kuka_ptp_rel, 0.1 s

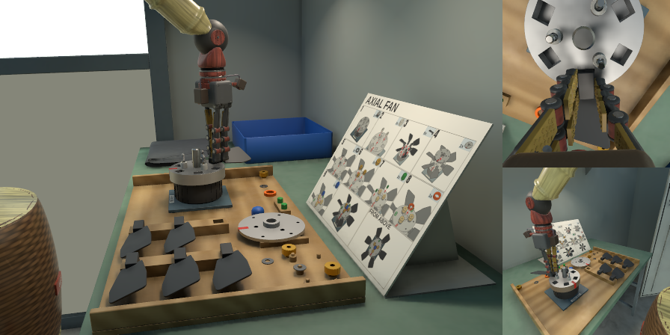R joints -15 12 28 90 0 50 169, 582 145 124, -1 0 -100, -43 90 0, 19. Torso joints 146. Base. Camera 416 -909 387, 23 93 -28, 97 -24 -3

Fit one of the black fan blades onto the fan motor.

PTP_REL {A1 -0.18, A2 -0.14, A3 0.05, A4 0.15, A5 -0.01, A6 -0.07, A7 0.18}
GRIP(11.5)
